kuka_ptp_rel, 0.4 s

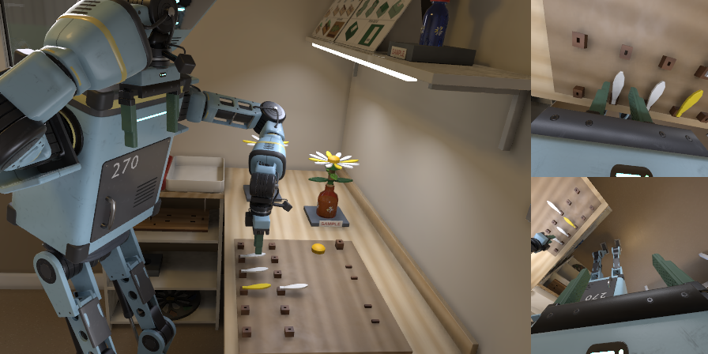R joints 129 46 -65 118 128 -116 85, 303 -206 519, 0 0 -100, 0 -100 0, 110. L joints 92 50 -112 118 66 -68 103, 356 230 65, -1 1 -100, 47 -88 -1, 34. Torso joints 485. Base. Camera 760 -807 733, -33 87 -36, 92 38 7

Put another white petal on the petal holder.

L: PTP_REL {A1 -3.17, A2 -1.13, A3 -0.56, A4 -3.17, A5 -2.51, A6 2.38, A7 -0.41}
